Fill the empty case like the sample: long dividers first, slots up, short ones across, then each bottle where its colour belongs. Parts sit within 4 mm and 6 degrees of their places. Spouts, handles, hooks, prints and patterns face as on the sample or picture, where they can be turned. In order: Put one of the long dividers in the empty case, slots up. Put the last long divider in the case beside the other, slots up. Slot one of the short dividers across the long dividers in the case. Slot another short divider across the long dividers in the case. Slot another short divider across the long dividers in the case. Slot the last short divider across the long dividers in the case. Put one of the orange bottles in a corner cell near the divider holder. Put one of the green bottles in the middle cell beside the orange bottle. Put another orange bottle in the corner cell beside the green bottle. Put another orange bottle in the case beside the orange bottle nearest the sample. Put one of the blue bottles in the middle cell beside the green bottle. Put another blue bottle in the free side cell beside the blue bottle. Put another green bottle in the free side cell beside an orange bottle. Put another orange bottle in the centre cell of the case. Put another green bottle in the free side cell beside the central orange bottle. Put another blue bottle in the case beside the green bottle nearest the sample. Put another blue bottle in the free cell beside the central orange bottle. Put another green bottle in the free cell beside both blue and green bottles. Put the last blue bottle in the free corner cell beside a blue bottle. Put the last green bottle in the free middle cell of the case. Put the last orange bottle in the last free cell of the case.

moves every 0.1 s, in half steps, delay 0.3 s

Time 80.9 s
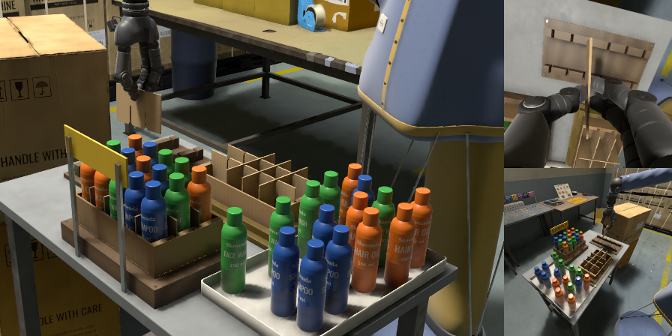C524 R437621630499600499558501581000t500490676i515510678m485511678e473510732

R557496474500462502500
R559496475502462502500
R559498475502462500500
R557500474502462500500e517484476
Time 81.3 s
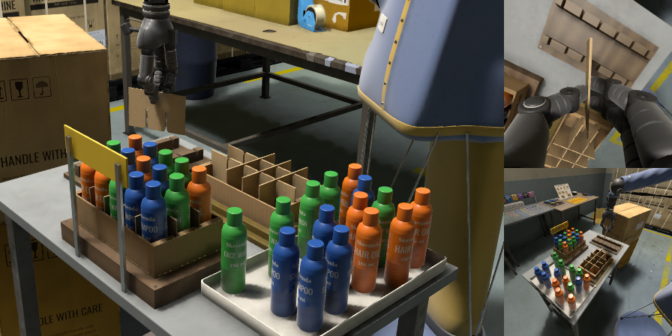C524 R449621625498600499533501594000t500490676i515510678m485511678e475506730

R555498476502462502500
R557496476502462502500
R557496476502464500500
R557498476502464500500
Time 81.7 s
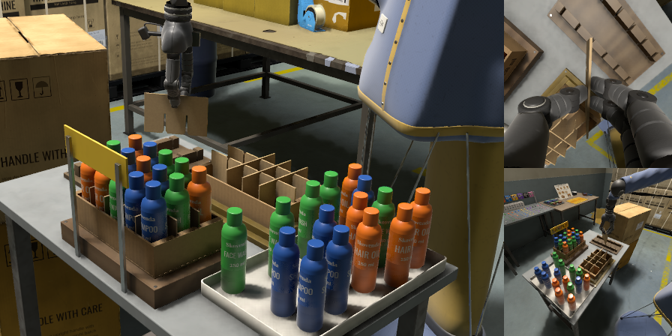C524 R461621620497600500505500600000t500490676i515510678m485511678e479502725

R557498474502462500500
R557498474502462502500
R557498474502462502500
R557498474502462500500
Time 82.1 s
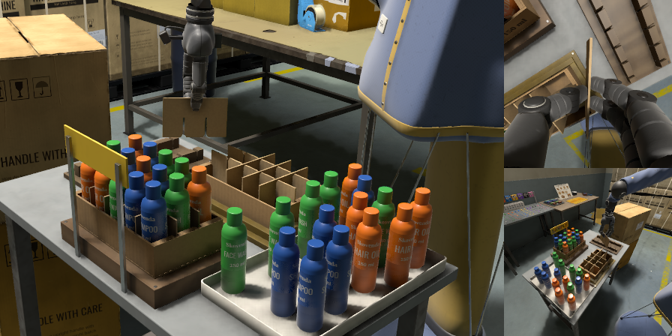C524 R472621616495600500478499598000t500490676i515510678m485511678e483498720

R557498474502462500500
R557500474502462500500
R553502478502464502500e522486468
R549508479502470502500e520490470
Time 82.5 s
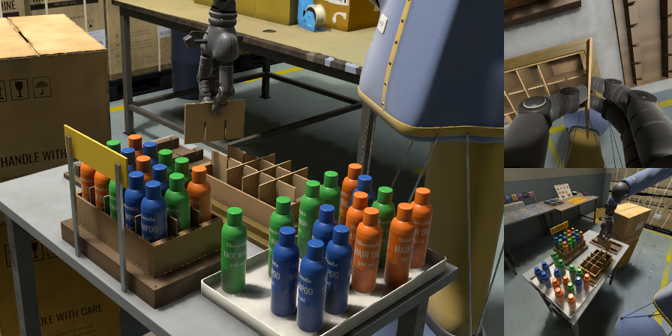C524 R484621611494600500452497588000t500490676i515510678m485511678e487495714

R534508486502478500500
R517506494
hold
R502498500
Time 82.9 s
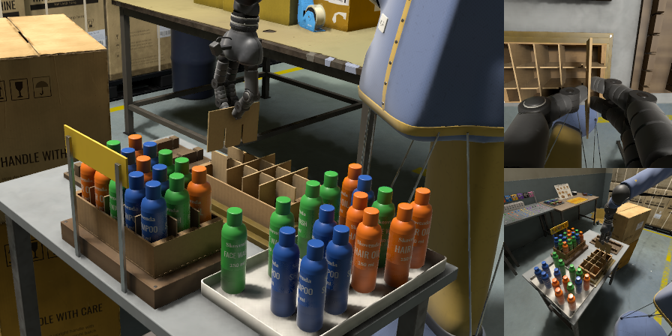C524 R494622606492600500432495573000t500490676i515510678m485511678e492491708

hold
hold
hold
hold
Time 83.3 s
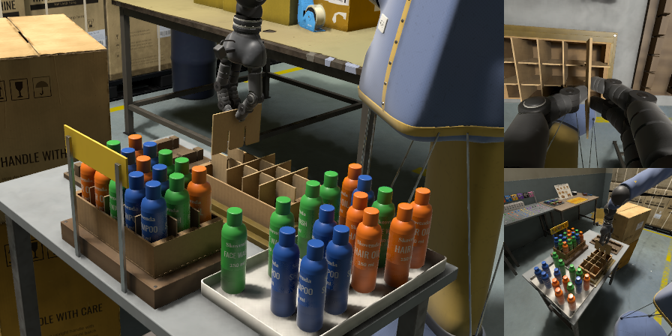C524 R495623606493600500430495572000t500490676i515510678m485511678e493491707

hold
R504508498498502502500
R504520498496506502500
R504528498
R500530498
R502532498
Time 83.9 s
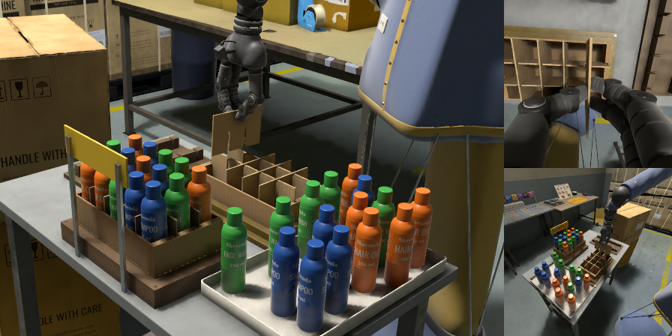C524 R496624606492600499431496572000t500490676i515510678m485511678e493492707

R502528500
R502516500
hold
hold
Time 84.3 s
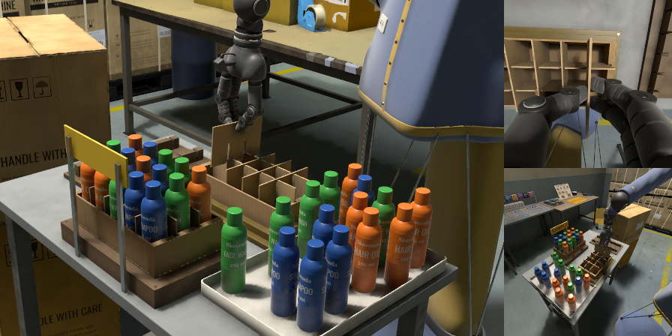C524 R496631606493600498432496574000t500490676i515510678m485511678e490496706

hold
R502504498
R502510498
R504510500
R506504503502500498500
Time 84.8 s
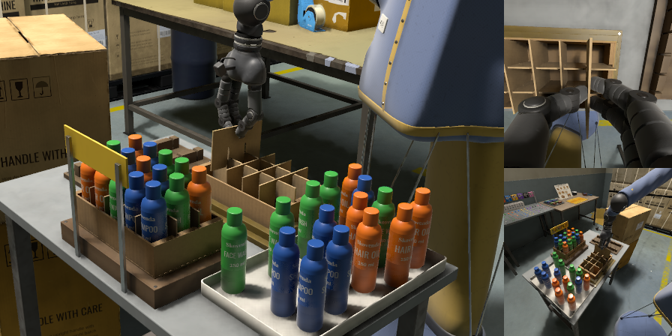C524 R495632606492600498432496574000t500490676i515510678m485511678e489497705

R504502500504500496500
R500504498507500495500
R498508496
R500508498502500496500
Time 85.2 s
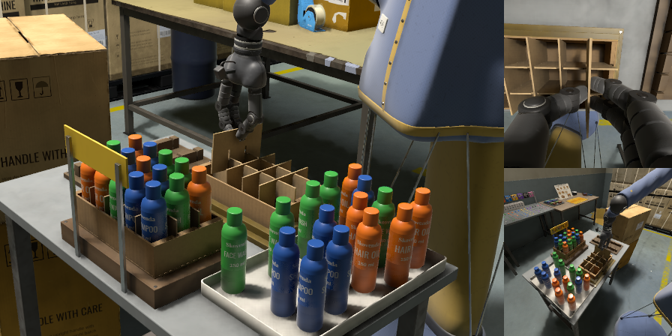C524 R496634606493600499432496574000t500490676i515510678m485511678e489499704

R502504498
hold
hold
hold
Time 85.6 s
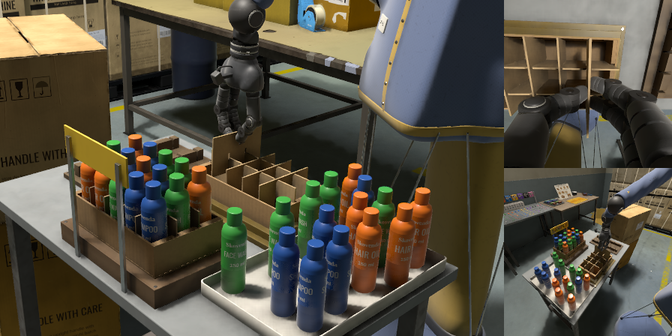C524 R495636606496600502432496574000t500490676i515510678m485511678e488500702

R500506498t500512494i500489494m500489495
R500514498500500498500
R500518498
R498518498500502496500
R500518498
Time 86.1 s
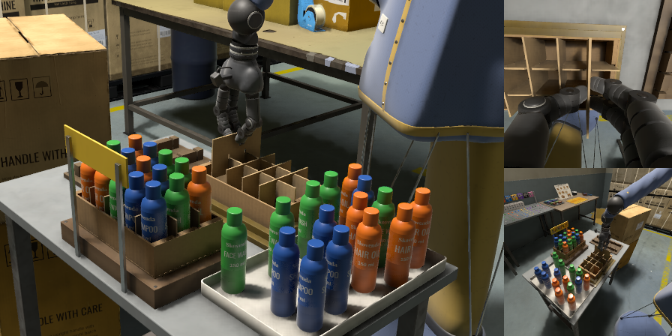C524 R495637605496600502432496573000t500490676i515509678m485511678e488501702

R502518500
R504512500
hold
R502498498
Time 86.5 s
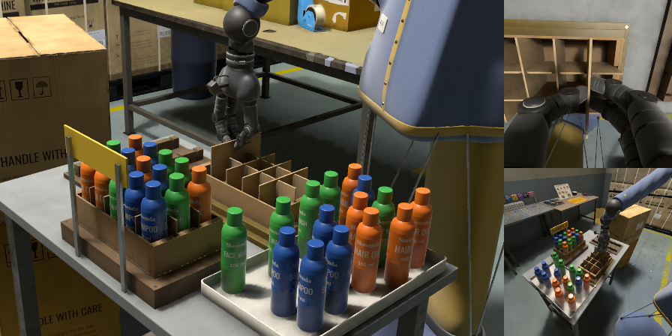C524 R495641605499600502433497574000t500490676i515510677m485510677e486504701

hold
Rt500509496i500492497m500492497
Rt500503499i500497499m500497499
R502496500t500499500i500501500m500501500
Rt500498500i500502500m500502500
R502494498t500497500i500503500m500503500
Rt500496500i500504500m500504500
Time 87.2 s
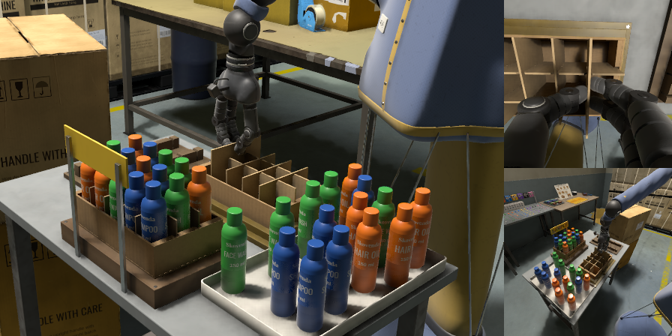C524 R495642605499600502433497574000t500489676i515510678m485511678e486505701

Rt500495500i500504500m500505500
R502496500i500504500m500503500
R502492500
R502482500498498500500t500499500
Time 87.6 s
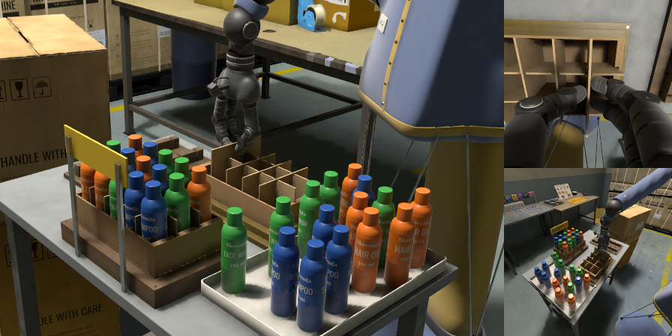C524 R495642605499600502433497574005t500486677i515513678m485514678e486505701

R502472500498494498500
R502470500496494498500
R502474500496496498500
R502484500
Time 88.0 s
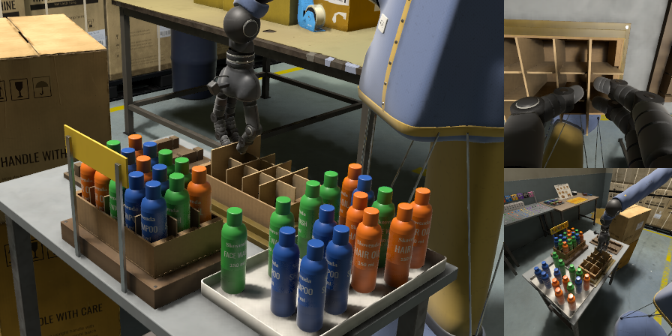C524 R495640605499600502432498574012t500482677i515517678m485517678e486504702

hold
R504498498
hold
Rt500504500i500496500m500496500
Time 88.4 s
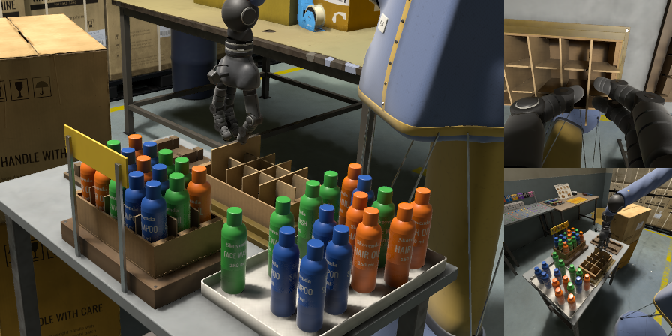C524 R495635605500600500430501572012t500482677i515517678m485517678e486502705

Rt500505500i500495500
R502500500t500505500i500495500m500496500
R502502500t500505500i500495500m500495500e502500496
Rt500505500i500495500
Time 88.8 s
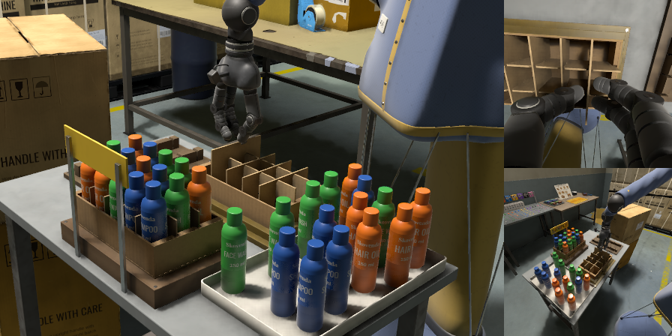C524 R495635605500600500430501572009t500484677i515515678m485515678e486502705

R500500500t500504500i500495500m500495500
R500500502t500501500i500499500m500499500
R498500504t500506497i500496498m500496498
R500500504t500510495i500492497m500492497
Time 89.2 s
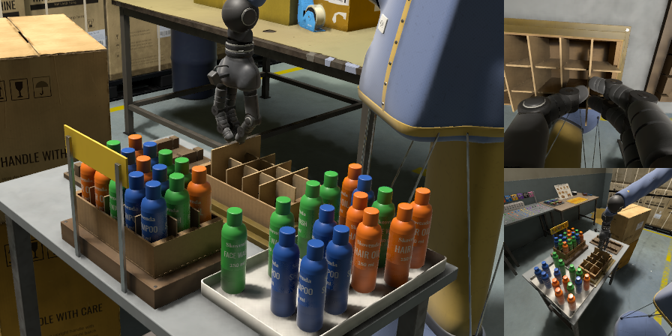C524 R495635605501600500430501572000t500490677i515509678m485510678e487501705

R500508502t500513494i500490496m500490496
R502516500t500509496i500493497m500493497
R502522500t500502499i500498499m500499499
R502526500t500499500i500501500m500501500
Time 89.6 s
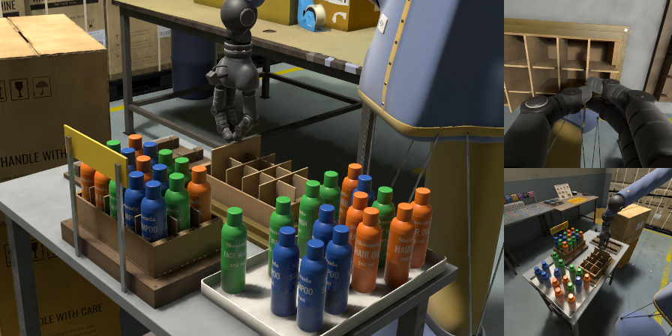C524 R494636606501600500430501572000t500494675i515506677m485506677e486501706

R502526498
R502524498i500499500
R502520498t500505499i500496499m500496499
R502518500t500510496i500492497m500492497
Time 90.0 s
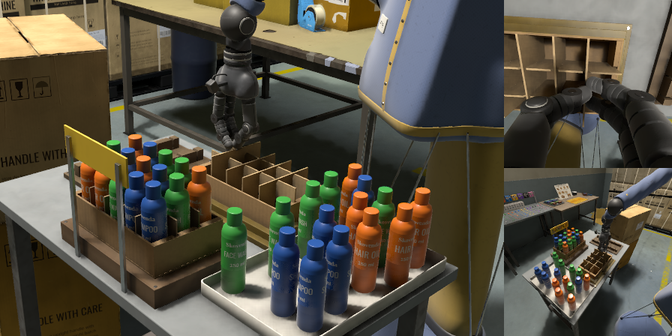C524 R494641606501600500430501572000t500494675i515507677m485507677e485504705

R502510500t500510496i500491496m500491497
R502510500
Rt500504498i500494497m500495498
Rt500501500i500497499m500498499
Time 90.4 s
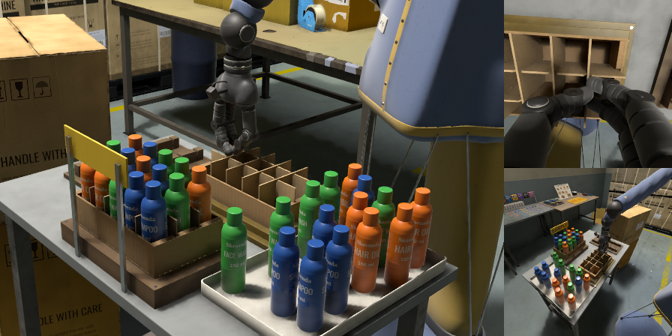C524 R494644606501600500430501572000t500497674i515507677m485507677e484507703

R502504500t500499501i500498500m500499500
R502480500t500494502i500503500m500503500
R502450500t500485502i500512500m500512500
R502418498t500480502i500517501m500517501
R504402498t500483501i500516501m500515501
R504412498i500509500
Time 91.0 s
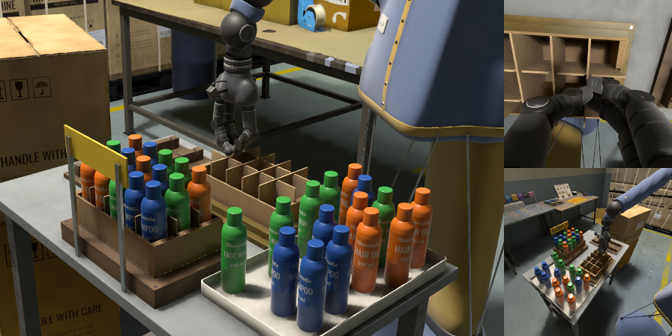C524 R494643606501600500430501572000t500494675i515507678m485507677e484506704

R504436498
R500468500
hold
hold
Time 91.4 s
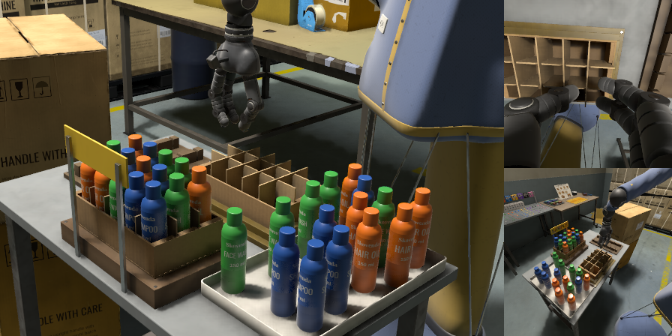C524 R495626606500600499430501572027t500474677i515524678m485524678e489496708

R504498498
R504498498
B499506503
B498516508
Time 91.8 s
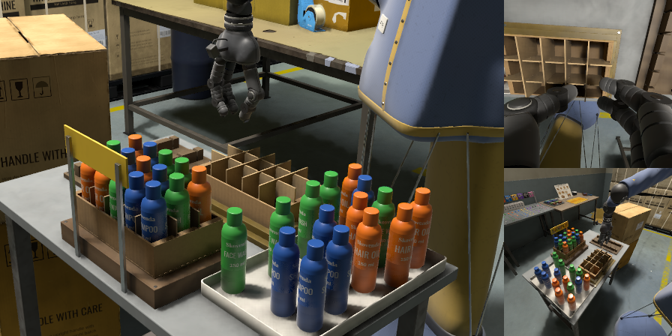C524 R494622606501600500430501572029t500473677i515525678m485525678e490494709

B496528513
B495539518
B493549522
B492557526
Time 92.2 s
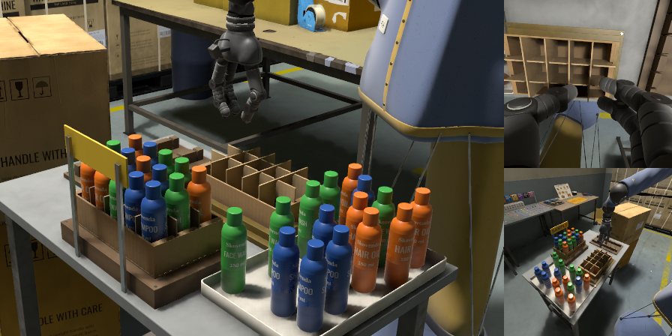C524 R496621603501600499429501571029t500473677i515525678m485525678e491494705

B491562529
B490566531
B490567532
B490566532
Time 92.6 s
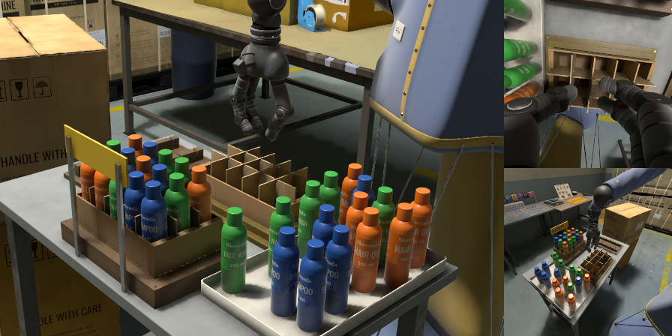C524 R511622576501600500425501566029t500473677i515525678m485525678e499494678

B491562530
B492557527
B493549523
B494540518
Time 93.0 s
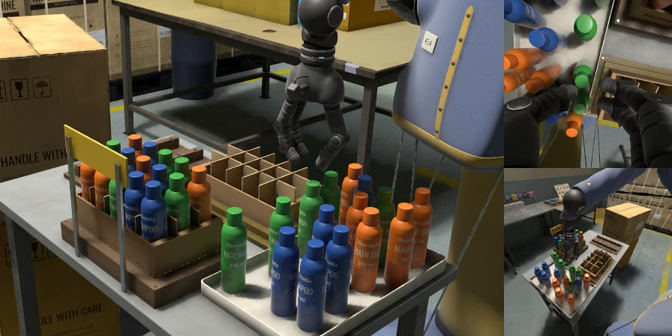C524 R534622540500600500419500559029t500473677i515525678m485525678e513494641

B496529514
B498517508
hold
hold
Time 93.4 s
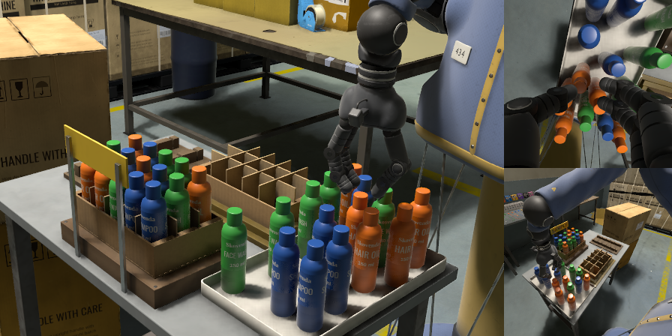C524 R554622514500600500416500553029t500473677i515525678m485525678e526494614

hold
hold
hold
hold
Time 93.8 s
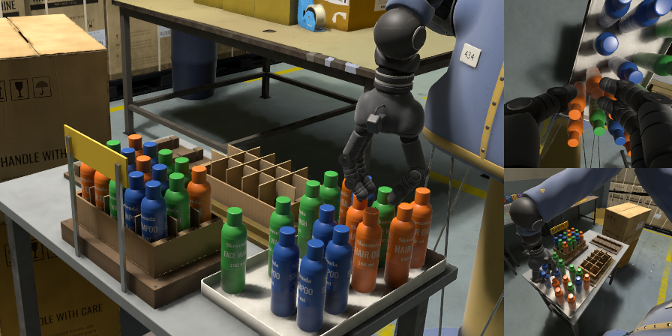C524 R558622509500600500415500552029t500473677i515525678m485525678e528494609

hold
hold
R502496520500498500500
R500496538
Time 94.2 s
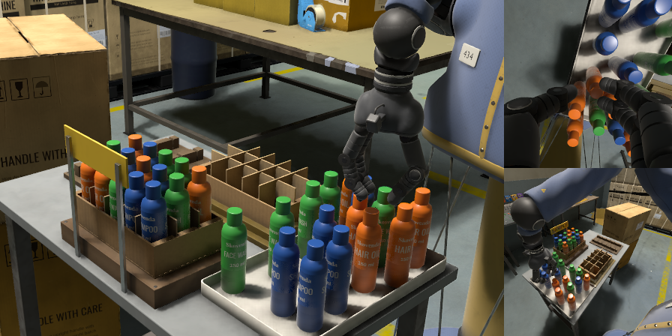C524 R558622509501600500415501552029t500473677i515525678m485525678e529494609

R500510536500498500500
R502526520500498500500
R501524506
hold
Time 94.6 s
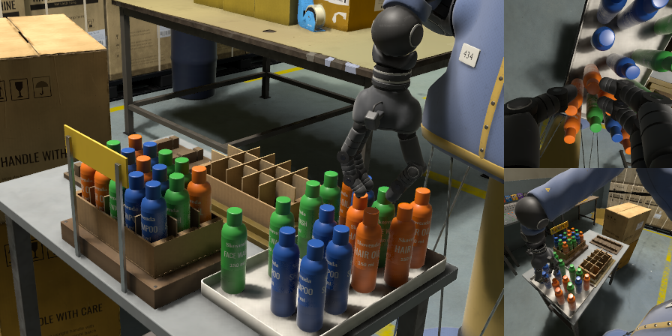C524 R558622513500600500414501552029t500473677i515525678m485525678e527493612

hold
hold
R504518500
R504538498
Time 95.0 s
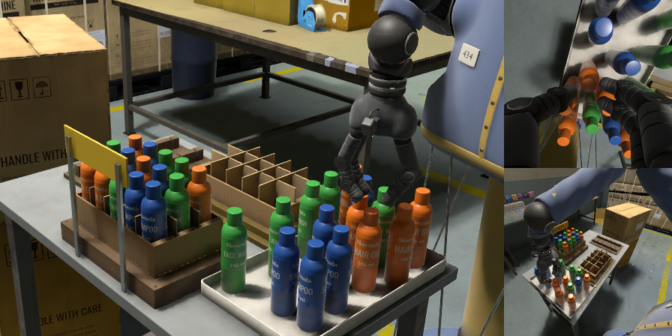C524 R558626516501600500414501551029t500473677i515525678m485525678e525495613

R502546498
R500540498
R502522500
R504506500
